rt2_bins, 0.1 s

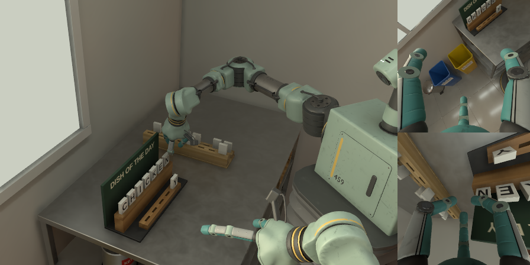R 338 -589 148, -10 -34 -93, 98 -17 -4, 32, tips 0 -24 147, 21 12 147, -21 12 147. L 490 69 363, 30 -70 -64, -90 -43 5, 142, tips 0 82 147, 71 -41 147, -71 -41 147. Base. Camera 840 519 991, -40 -74 -54, -89 44 6

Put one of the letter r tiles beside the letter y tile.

0 125 118 129 128 127 142 197 128 128 128 128 128 128 128 128 128 128 128 128 128 128 128 0 128 128 128 128 128 128 128 128 128 128 128 128
